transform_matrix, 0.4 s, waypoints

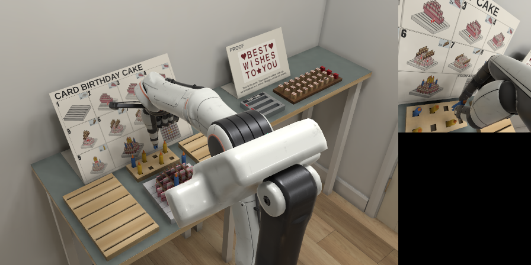R 708 -129 109, 1 1 -100, 81 -59 0, 0, tips 22 51 176, 23 81 178, 9 62 94, -14 58 83, -30 57 75. Base. Camera -234 387 973, 63 -46 -62, -59 -81 0
matrix: 0.585 0.811 0.006 0.708 0.811 -0.585 0.005 -0.129 0.008 0.002 -1.000 0.109; gripper: 0.000; thumb: 0.022 0.051 0.176; index: 0.023 0.081 0.178; middle: 0.009 0.062 0.094; ring: -0.014 0.058 0.083; little: -0.030 0.057 0.075
base: 0.000 0.000 0.000

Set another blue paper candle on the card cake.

matrix: 0.595 0.804 0.001 0.644 0.804 -0.595 0.011 -0.134 0.009 -0.006 -1.000 0.175; thumb: 0.022 0.060 0.174; index: 0.024 0.074 0.176; middle: 0.009 0.063 0.089; ring: -0.014 0.060 0.079; little: -0.030 0.059 0.072
